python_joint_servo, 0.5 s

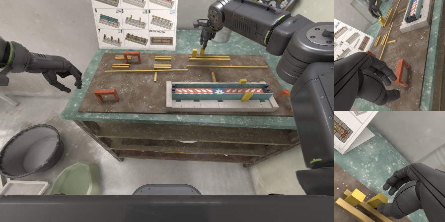R joints 97 20 -105 49 81 -54 38, 737 -170 819, 0 0 -100, 100 -4 0, 23, tips 13 21 105, 20 57 105, 5 57 105, -8 34 56, -18 32 50. L joints 128 87 -114 126 104 -64 -7, 412 281 881, 0 0 -100, -70 71 0, 15, tips 12 -25 105, 20 -53 106, 5 -53 105, -9 -34 55, -18 -33 50. Torso joints 525. Base. Head 0 56. Camera 124 1 1183, 56 0 -83, 0 -100 0
right.servo_j([1.699, 0.348, -1.835, 0.857, 1.420, -0.941, 0.668])
right.gripper.move(0.023)
right.move_thumb(0.013, 0.021, 0.105)
right.move_index(0.020, 0.057, 0.105)
right.move_middle(0.005, 0.057, 0.105)
right.move_ring(-0.008, 0.034, 0.056)
right.move_little(-0.018, 0.032, 0.050)
left.servo_j([2.233, 1.519, -1.986, 2.193, 1.813, -1.110, -0.117])
left.gripper.move(0.015)
left.move_thumb(0.012, -0.025, 0.105)
left.move_index(0.020, -0.053, 0.106)
left.move_middle(0.005, -0.053, 0.105)
left.move_ring(-0.009, -0.034, 0.055)
left.move_little(-0.018, -0.033, 0.050)
torso.move(0.525)
base.move(0.000, 0.000, 0.000)
head.move(0.000, 0.978)

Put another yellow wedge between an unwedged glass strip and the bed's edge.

right.servo_j([1.697, 0.343, -1.886, 0.857, 1.447, -0.903, 0.680])
right.gripper.move(0.024)
right.move_little(-0.018, 0.032, 0.049)
left.servo_j([2.232, 1.520, -1.988, 2.194, 1.811, -1.108, -0.117])
torso.move(0.526)
